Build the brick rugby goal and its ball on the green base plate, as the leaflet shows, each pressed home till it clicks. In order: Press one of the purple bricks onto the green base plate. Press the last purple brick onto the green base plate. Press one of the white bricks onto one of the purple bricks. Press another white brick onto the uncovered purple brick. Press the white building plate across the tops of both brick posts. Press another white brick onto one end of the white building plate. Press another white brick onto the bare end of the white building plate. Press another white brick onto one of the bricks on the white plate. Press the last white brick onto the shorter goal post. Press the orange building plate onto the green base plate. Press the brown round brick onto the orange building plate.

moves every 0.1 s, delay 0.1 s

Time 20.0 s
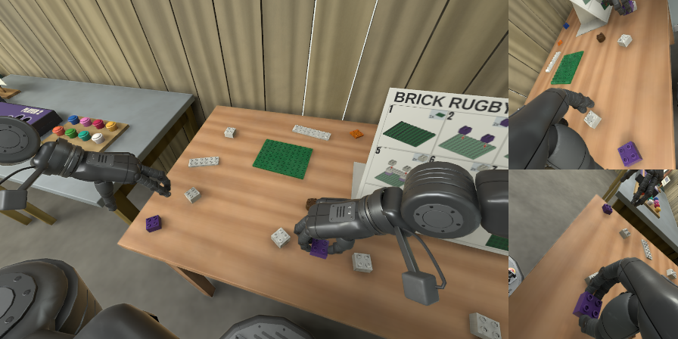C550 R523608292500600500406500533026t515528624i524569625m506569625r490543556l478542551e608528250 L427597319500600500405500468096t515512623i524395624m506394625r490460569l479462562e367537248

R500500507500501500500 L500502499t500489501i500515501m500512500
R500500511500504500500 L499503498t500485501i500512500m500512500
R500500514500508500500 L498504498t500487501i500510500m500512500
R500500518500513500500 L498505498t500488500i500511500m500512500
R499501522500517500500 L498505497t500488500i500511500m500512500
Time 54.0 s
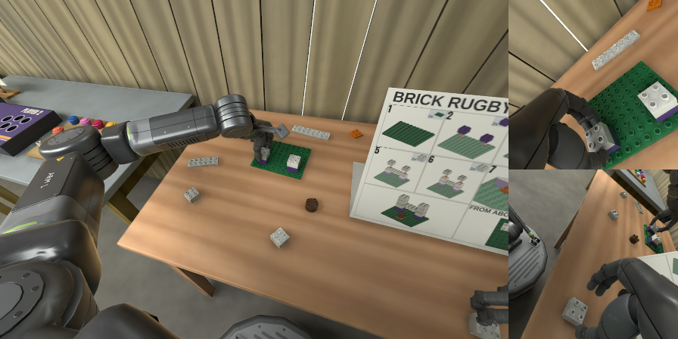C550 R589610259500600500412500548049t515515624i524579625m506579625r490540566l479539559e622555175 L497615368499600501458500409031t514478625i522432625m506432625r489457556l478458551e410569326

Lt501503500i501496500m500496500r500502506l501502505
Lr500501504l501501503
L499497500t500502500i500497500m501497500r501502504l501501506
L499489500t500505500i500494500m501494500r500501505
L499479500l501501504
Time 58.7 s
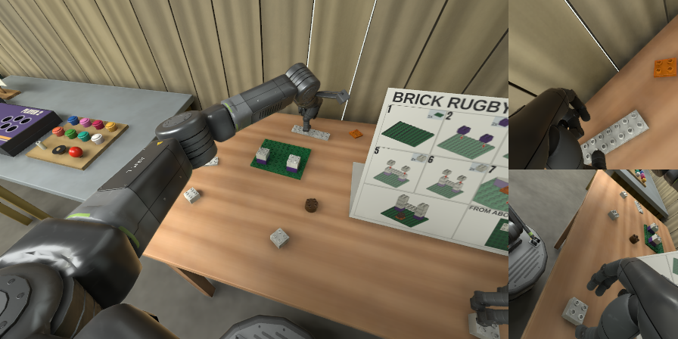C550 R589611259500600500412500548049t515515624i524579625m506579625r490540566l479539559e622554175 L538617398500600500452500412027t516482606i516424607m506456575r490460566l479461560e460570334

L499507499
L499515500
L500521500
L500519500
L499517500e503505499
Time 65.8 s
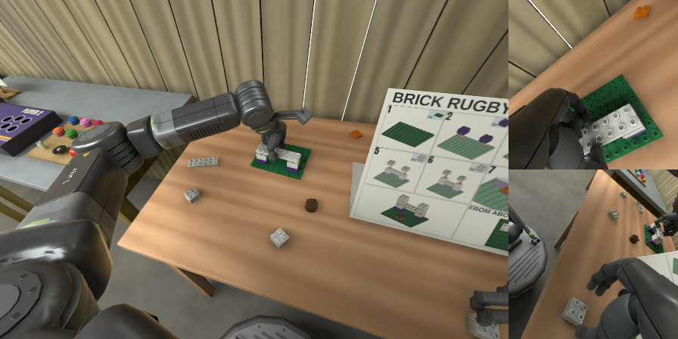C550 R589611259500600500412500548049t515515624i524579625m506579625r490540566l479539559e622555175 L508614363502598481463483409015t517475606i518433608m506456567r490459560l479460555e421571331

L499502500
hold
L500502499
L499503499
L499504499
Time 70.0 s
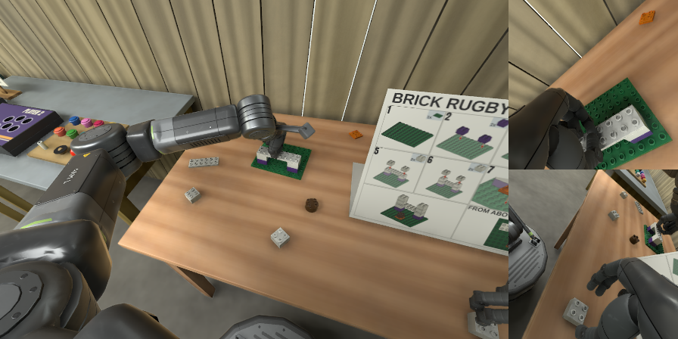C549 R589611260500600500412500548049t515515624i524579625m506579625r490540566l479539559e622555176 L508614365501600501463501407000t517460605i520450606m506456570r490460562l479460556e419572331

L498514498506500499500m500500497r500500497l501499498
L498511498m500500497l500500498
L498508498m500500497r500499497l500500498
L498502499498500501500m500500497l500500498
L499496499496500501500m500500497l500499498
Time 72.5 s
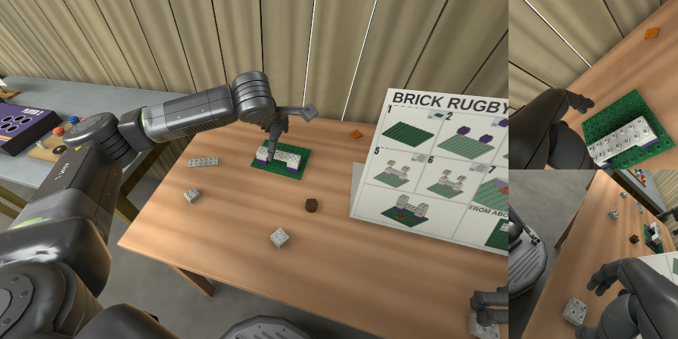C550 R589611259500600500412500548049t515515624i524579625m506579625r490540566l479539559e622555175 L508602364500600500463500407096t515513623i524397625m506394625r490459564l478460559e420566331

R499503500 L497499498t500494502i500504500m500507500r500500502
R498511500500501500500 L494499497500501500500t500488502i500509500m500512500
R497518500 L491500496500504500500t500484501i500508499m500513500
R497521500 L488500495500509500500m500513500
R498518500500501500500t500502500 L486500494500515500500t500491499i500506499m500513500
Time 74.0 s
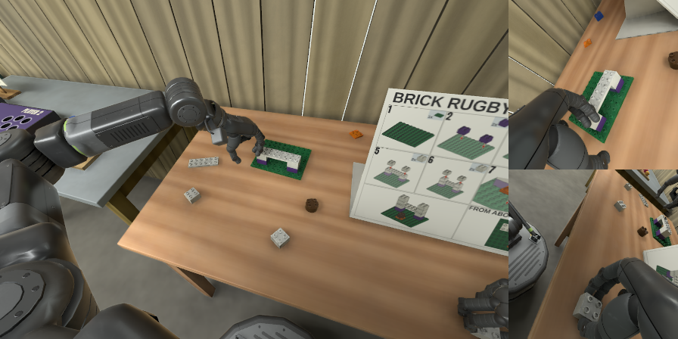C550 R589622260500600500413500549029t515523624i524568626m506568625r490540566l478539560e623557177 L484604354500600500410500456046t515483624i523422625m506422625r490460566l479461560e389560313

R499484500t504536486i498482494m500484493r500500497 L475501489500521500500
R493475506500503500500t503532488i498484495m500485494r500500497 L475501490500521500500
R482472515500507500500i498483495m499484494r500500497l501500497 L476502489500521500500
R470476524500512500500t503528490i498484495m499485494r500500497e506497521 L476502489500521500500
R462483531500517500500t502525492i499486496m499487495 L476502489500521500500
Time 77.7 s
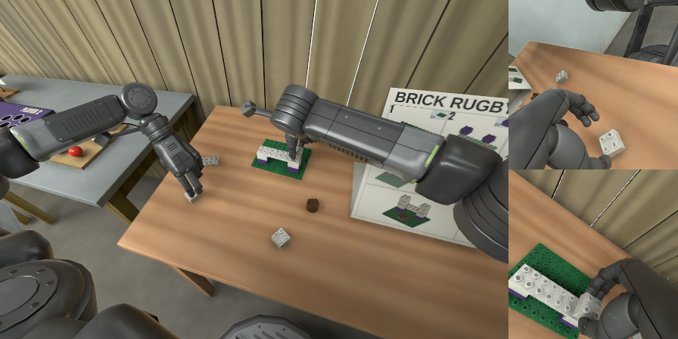C550 R520606358500600500541500591027t515525624i523567626m506567625r490543556l478542551e568557280 L447611337500600500430500571048t515485624i523422625m506422625r490459566l479461560e380556302

hold
hold
R501501498500500501500t501514496
R501503498501500502500
R501503498
R501502499t501515496
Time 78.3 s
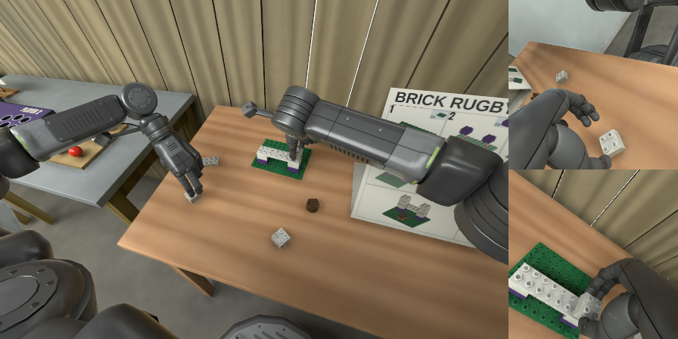C550 R520607357498600500541500591027t515525624i523567626m506567625r490543556l478542551e570558280 L447611337500600500430500571048t515485624i523422625m506422625r490459566l479461560e380556302

R500501499t501518495i499491497m500492497
R500501499t501519495
R500502499
R501503499t502524493i499488497m500489496
R501505499t504536486i498482494m499483493r500500501
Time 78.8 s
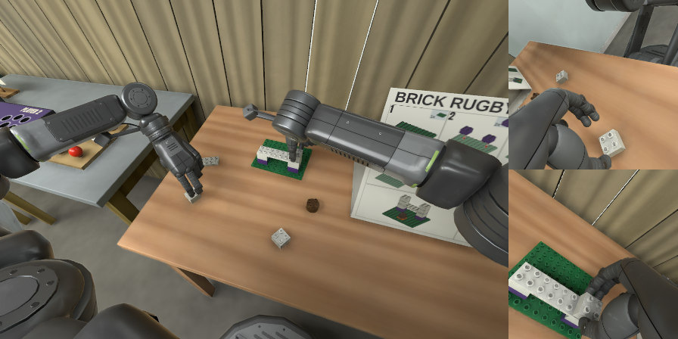C550 R520608358498600501541500591026t515525624i523567625m506567625r490543556l478542551e569559280 L447611337500600500430500571048t515485624i523422625m506422625r490459566l479461560e380556302

R501508499t504540483i498480493m499482492
R501511499t505540482i497479493m499481492
R501511499r500500499
Rt505540482i497480493
R501510499
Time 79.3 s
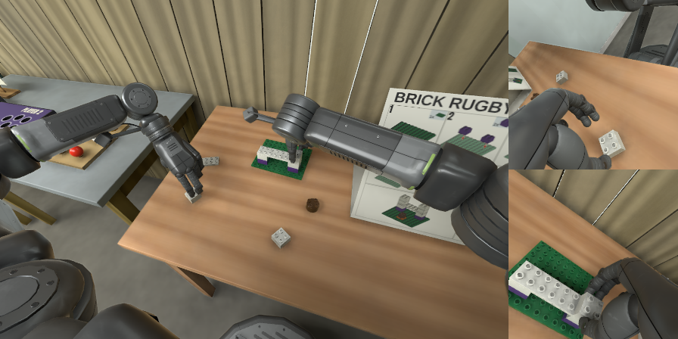C550 R520609358498600502541499591025t515526624i523566625m506566624r490543556l478542551e569560280 L447611337500600500430500571048t515485624i523422625m506422625r490459566l479461560e381556303

hold
hold
R501504499 L501506500
R501499499t504531489i498484495m500485495 L501514500500501500500
R501499499t501511498i499494499m500495499 L501519500
Rt500499500i500501500m500500499 L501519499500501500500t500496500i500503500m500502500
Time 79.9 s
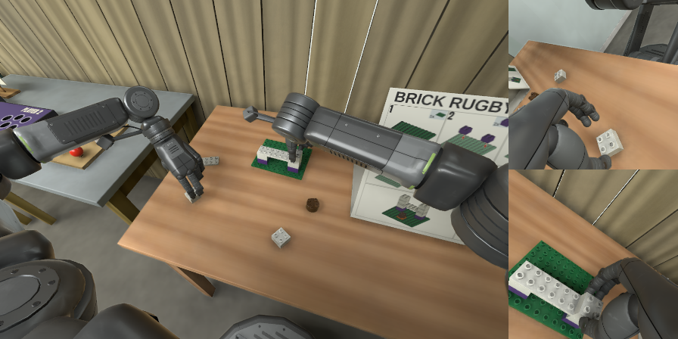C550 R520609358499600501541500591025t515526624i523566625m506566625r490543556l478542551e569559280 L447614337500600500430500572048t515485624i523422625m506422625r490459566l479461560e381556302

R501499498t500499500i500501500m499501500 L501515498500501500500t500494500r500500499l500500499
Rt500499500i500502500m500502500 L501511498t501481497i500509499m500508498r500500497l500500498
Rt500499500i500502500m500502500 L501505499t500498500i500501500m500501500r500501500l500500499
Rt500495500i500506500m500506500r500499501l500499501 Lt500503500r500500501l500500501
Rt500494500i500506500m500507500r500499502l500500503 Lt499509501m500498501
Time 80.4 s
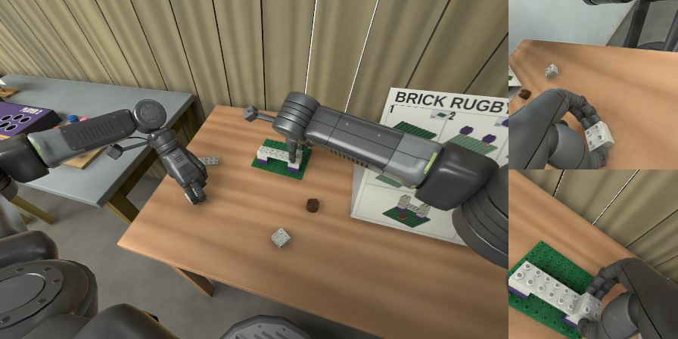C550 R520609357498600501541500591031t515523624i523569626m506569625r490543556l478542551e569559280 L447621337500600500431500573033t515475623i523427625m506426624r490460565l479461559e382558303

Rt500496500i500504500m500504500r500498506l500499504 Lt500500501i500503500m500502501
Rt500499500r500499504l501497504 Lt500496500i500505500m500504500
Rt500501500r500497504l501498505 Lt500495500m500505500
Rr500499505l500500503 Lt500495500i500505500m500505500
Rl500500503 Li500504500m500505500
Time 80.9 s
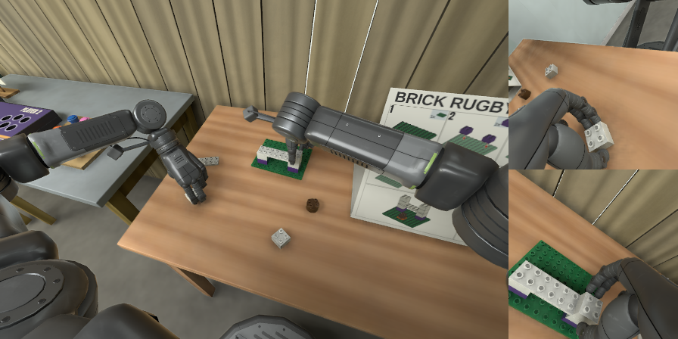C550 R520609357498600501541500591040t515519624i523574626m506574625r490540562l478539557e569559280 L447621337500600500431500573032t515476624i523430625m506429625r490460566l478461560e381558303

Lt500497500
Lt501487497i500506499m500506498r500500498l500500498
Rr500500501l501500501 Lt503471490i499513496m500512495r500500497l501500497
R500497499t500498500i500503500m501503500 Lt504465486i498516494m500515493
R500490499500499500500t500492500i500509500m501509500 Lt503470488i498515495m499514494r500500497l501499497
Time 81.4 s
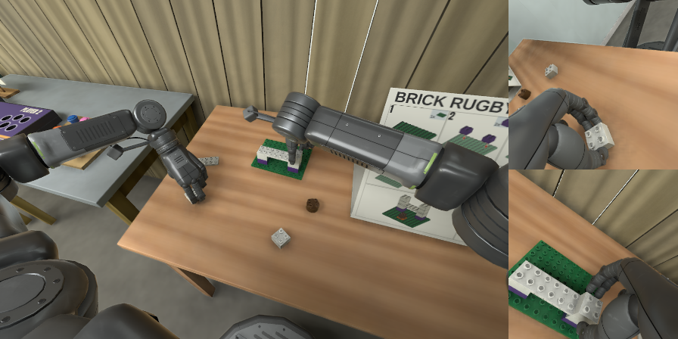C550 R520609357498600501541500591040t515519624i523574626m506574625r490540566l479539559e569559280 L447621337500600500431500573026t516473624i524432625m506432625r490460564l479461558e381558303

R501479498500498500500t500486500i500514500m500514500 Lt503470489i498516495m499515494r500500497
R503467497500495500500t500483500i500517500m500517500e506481499 Lt502472490m499515495l500500498
R505459495500490500500t500482500i500518500m500518500e512477497 Lt502474491i498514496m500513495r500500497l500500498
R510456488500485500500t500482499i500515500m500518500e523473492 Lt501478493i498512497m500511496l500500498
R516456481500482500500t501486498i500510499m500513500e533475486 L500497499t501482495i499510498m500509497r499500497l500499498
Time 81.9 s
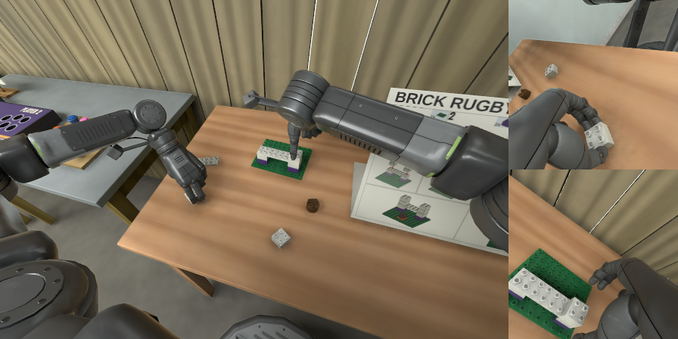C550 R521595356499600500532500595083t515498625i524597626m506596625r490540566l479539560e575550278 L447621337500600500431500573026t515473624i524432625m506432625r491460560l479460555e382558303

R523460474501480500500i500507498e541481480 L501489499t501485496i499509498m499508497r499499497l500499498
R528466469500479500500i500504499e544488476 L503480500500499500500t501486497i499508499m499507498l500499498
R531472465500479500500t500499500m500501500 L512473505500497500500t501488497i499507498l500499498
R532475463500479500500 L522471512500496500500t501486496r500499499e510500514
R533477463500479500500 L533475519500494500500t501487497m500506498e519505523
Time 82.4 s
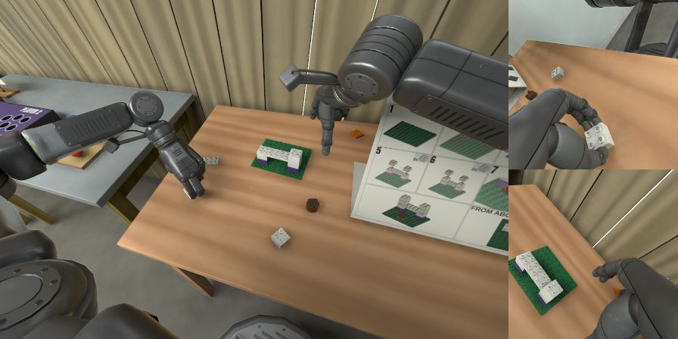C550 R533577342499600501497499600096t515487623i524606624m506606625r490540566l479539560e597544265 L450613338500600500429500571027t515474624i523433626m506432625r490459557l478459551e383558305

R534477464499480500500 L540481524500492500500t501485496r500498499
R535476466499480500500 L544487525500489500500t502480495i499510498m500509497
R537477468499479500500 L545489526501488500500t502478493i499511497m500510496
R540476472499479500500 L546490526501488500500
R542476476499479500500 L546491526501488500500t502479494
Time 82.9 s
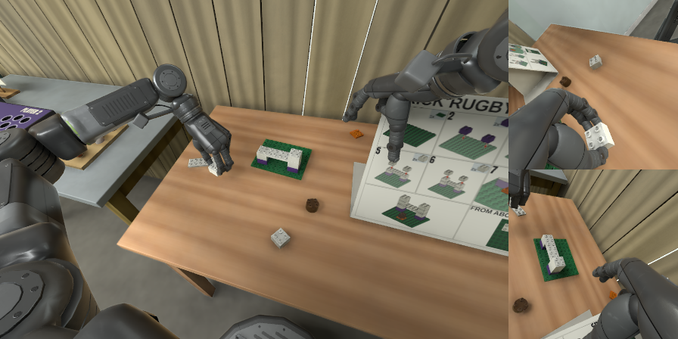C550 R551566325499600500461499592096t515488623i524606624m506606625r490540566l479539560e613545247 L470605351500600500419500558026t515474624i524433625m506432625r490457556l478458551e397562319

R544476481500479500500 L545491527501489500500t501480494i499510497m500510497
R546476485500479500500 L544491526500490500500t501481494
R547476487500479500500e506496488 L541494524501492500500t501482495i499509498m499509497e537500520
R547477488500479499500e503493493 L536498520501494500500m499509497e533499516
R546477489500480499500e501488495 L524505513t502483495
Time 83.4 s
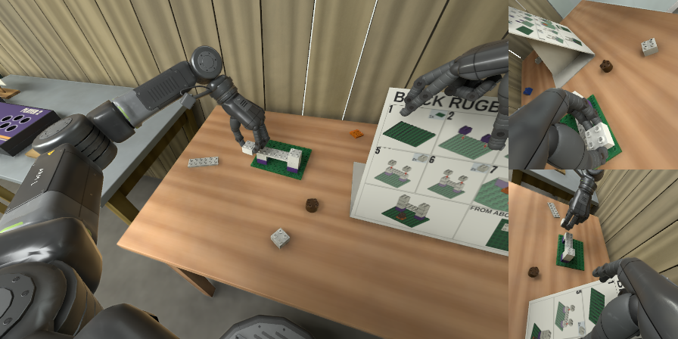C550 R573554317499600500431499572096t515488623i524606624m506606625r490540566l479539560e617544239 L492602364499600499410500543026t515474624i524433625m506432625r490457556l478458551e416564329

R546477489500480499500e498486500 L513510506501498499500m500508497
R542478490500483499500e496485503 L504508502t502484496i499508498
R536481491500487499500
R527486493500492499500
R520490495
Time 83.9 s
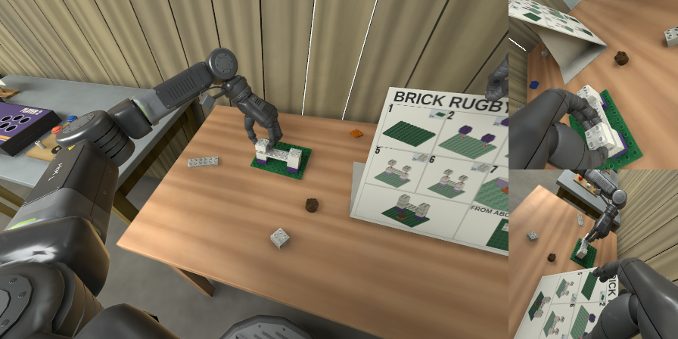C550 R594544312500600500413500550096t515488623i524606624m506606625r490540566l479539560e616538239 L497605367500600500409500541027t516474624i524433625m506432625r490457556l478458551e418565330

R511494497
hold
hold
hold
hold
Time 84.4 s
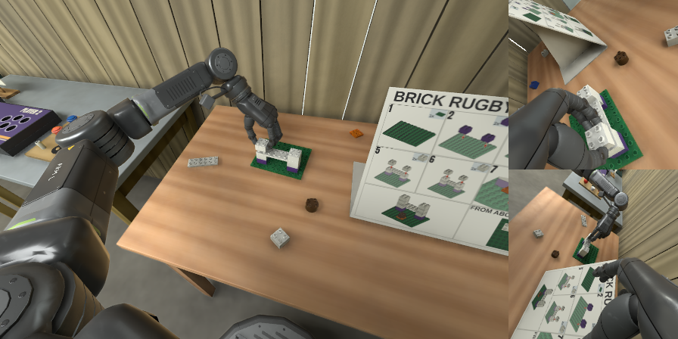C550 R598542311500600500412500548096t515488623i524606624m506606625r490540566l479539560e616537239 L497605367500600500409500541027t516474624i524433625m506432625r490457556l478458551e418565330

hold
R499499499
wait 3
L500501500499499500500
L501503500
L501503500499499500500
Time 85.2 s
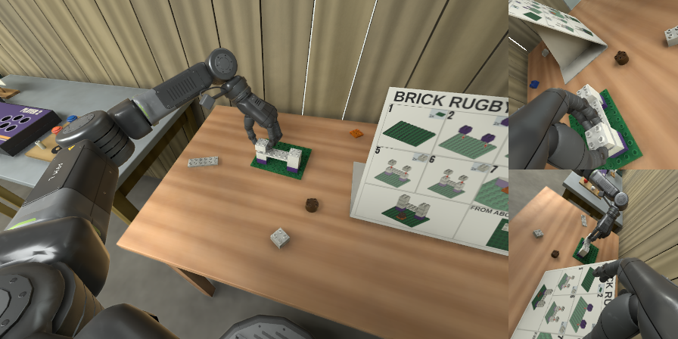C550 R598542311500600500412500548096t515488623i524606624m506606625r490540566l479539560e616536239 L497606367500600499408500540027t516474624i524433625m506432625r490457556l478458551e418565330

L500502499
L500501499
L500501499
L500502499
L500504499t502479494i498511497m499510497
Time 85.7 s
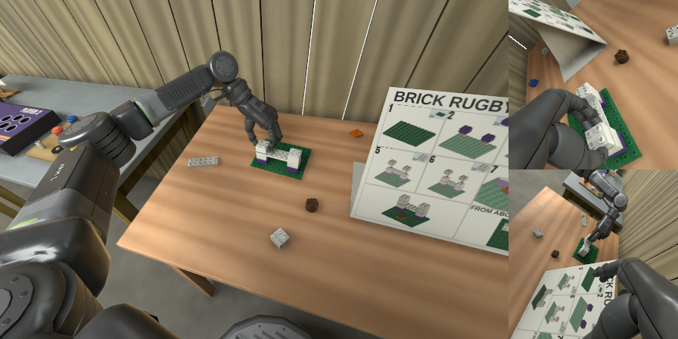C550 R598542311500600500412500548096t515488623i524606624m506606625r490540566l479539560e616536239 L497607367500600499408501540027t516474624i524433625m506432625r490457556l478458551e419566330

L500506499t503467487i497517494m499516494r500500501l500500501
L500508499t505460482i497521493m499519492
L500510499t505459482
L500511499m499519492r500500499l501500499
hold
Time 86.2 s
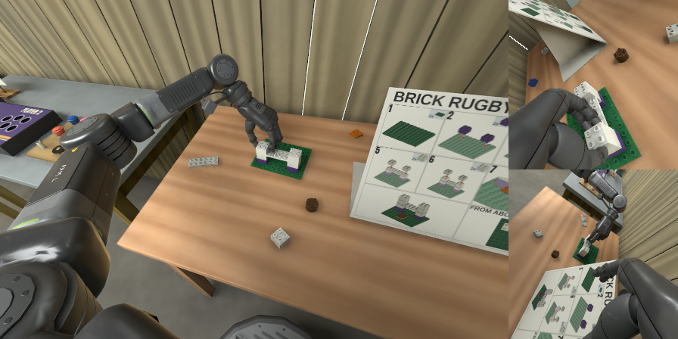C550 R598542311500600500412500548096t515488623i524606624m506606625r490540566l479539560e616537240 L498609368501600499408501540025t516473624i523434625m506433625r490457557l478458552e419567331

Lm499519492
hold
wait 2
L500504499
L500499499t503468488i498516495m500515494
L500498499t501489497i499506498m500505498
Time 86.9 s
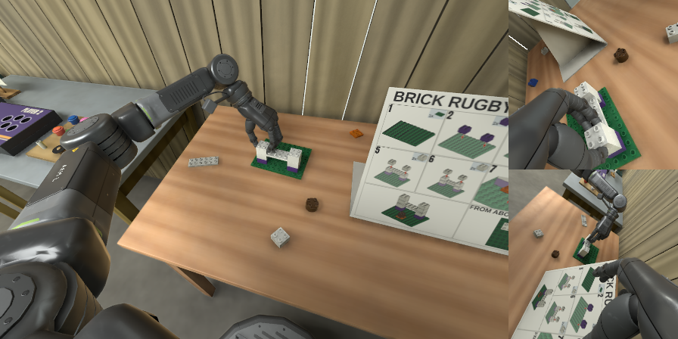C550 R598542311500600500412500548096t515488623i524606624m506606625r490540566l479539560e616537240 L498608367500600499408501540025t515474624i523433625m506433625r490457556l478458551e419567331

Lt500501500i500499500m500499500
Lt500501500i500499500
Lt500501500i500498500m500498500
Lt500502500i500498500m500498500
Lt500506500i500495500m500494500r500501501l500501501
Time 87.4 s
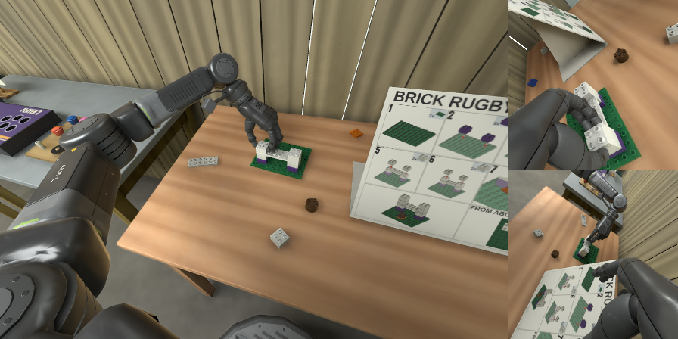C550 R598542311500600500412500548096t515488623i524606624m506606625r490540566l479539560e616536239 L497608367500600499408501540031t515477624i523431625m506430625r490457556l478458551e419567330

Lt500506500i500494500m500494500r500503503
Lt500504500i500497500m500497500r500502506l500501504
Lt500501500i500499500r500501504l500501504
L500497499t500502500i500498500m500498500r500500503l501501506
L500490498t500504500i500495500m500496500r500500502
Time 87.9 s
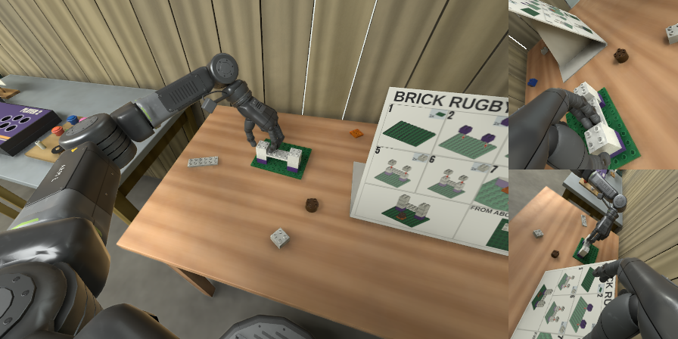C550 R598542311500600500412500548096t515488623i524606624m506606625r490540566l479539560e616536239 L497608367500600499408501540041t515482624i523426625m506426625r490460561l478460555e419566330

L501482494500501500500r500500502l501501504
L502481480500504500500t500502500r500500502l500500502
L504485464500506500500r500500502e489494496
L505493453500508500500r500500502l500500501e486497494
L506499447500511500500r500500502e489501495
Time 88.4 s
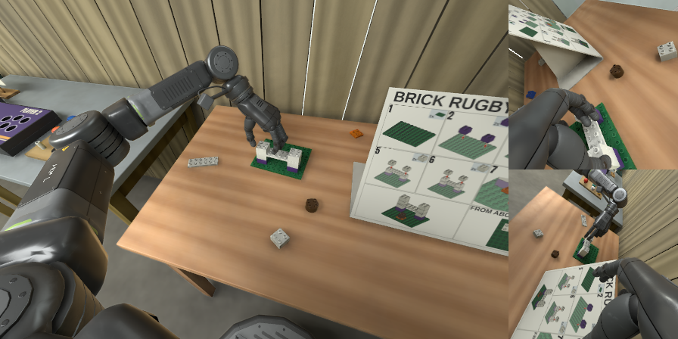C550 R598542311500600500412500548096t515488623i524606624m506606625r490540566l479539560e616537239 L499601355500600499412500547049t515485624i523421625m506422625r490460564l479461559e415564329

L506505446500513500500e492504496
L506506446500515500500
L506505446500515500500
L507505445500516500500
L507506446500514500500
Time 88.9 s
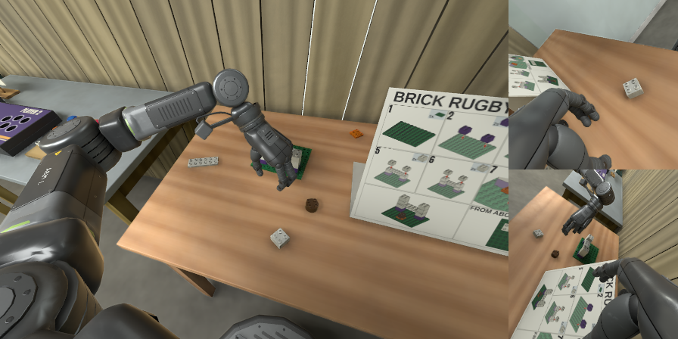C550 R598542311500600500412500548096t515488623i524606624m506606625r490540566l479539560e616537239 L501604330500600500424500565049t515485624i523421625m506422625r490460566l479461560e412566328

L506507447499512500500
L505507451499510500500e507504502
L505507457500508500500
L504508470500505500500
L502510481
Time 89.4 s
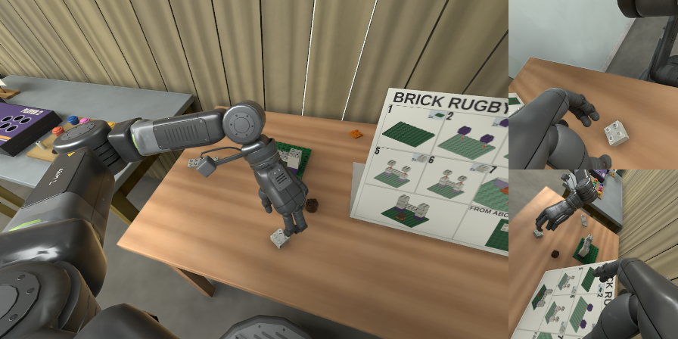C550 R598542311500600500412500548096t515488623i524606624m506606625r490540566l479539560e616537240 L504609306500600501438499579049t515485624i523421625m506422625r490460566l479461560e416569329

L500507491
hold
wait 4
L499499500
hold
hold
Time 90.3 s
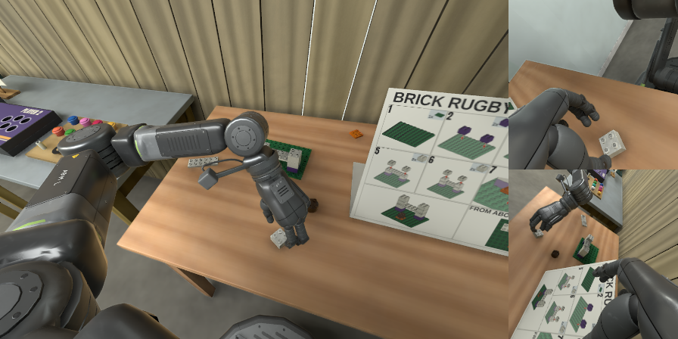C550 R598542311500600500412500548096t515488623i524606624m506606625r490540566l479539560e616537240 L504610303500600500438500579049t515485624i523421625m506422625r490460566l479461560e416570329

hold
L500507499
L500516499
L500521499
L500521500t500497500i500503500m500502500
L500517499t500495500i500502500
